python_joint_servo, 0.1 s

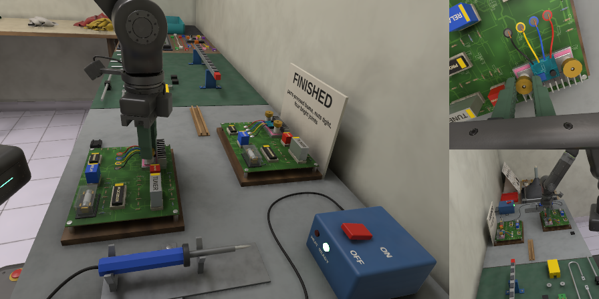R joints -29 35 107 0 38 26, 431 128 72, 0 0 -100, -4 100 0, 19. Torso joints 428. Base. Camera 613 -329 361, -7 86 -51, 99 12 7
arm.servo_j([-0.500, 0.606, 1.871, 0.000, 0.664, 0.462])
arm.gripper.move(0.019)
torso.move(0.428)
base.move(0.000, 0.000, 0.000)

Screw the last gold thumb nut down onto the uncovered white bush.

arm.servo_j([-0.502, 0.607, 1.871, 0.001, 0.664, 0.968])
arm.gripper.move(0.000)
